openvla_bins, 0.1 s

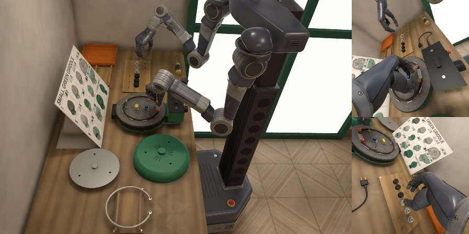R -164 -334 1683, -8 72 69, -72 43 -54, 28, tips 15 25 125, 24 68 125, 6 68 125, -10 40 66, -21 39 60. L -83 -73 1456, -8 72 69, 27 68 -68, 22, tips 15 -29 124, 24 -65 125, 6 -65 125, -10 -40 66, -21 -39 59. Base. Camera 1092, 8 -72 -69

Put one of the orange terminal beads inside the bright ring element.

129 129 125 128 125 126 75 128 128 128 128 128 128 128 128 128 128 128 128 128 128 128 128 128 128 128 128 128 57 128 128 128 128 128 128 128 128 128 128 128 128 128 128 128 128 128 128
